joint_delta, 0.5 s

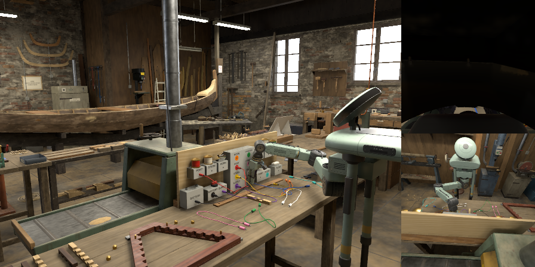R joints 56 98 -78 97 91 -90 41, 795 -57 57, 23 1 -97, 2 -100 -1, 14. Torso joints 588. Base. Camera -392 1554 698, 71 -68 -16, -70 -72 -2

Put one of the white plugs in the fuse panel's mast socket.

R506512517507512483503531 B500500500
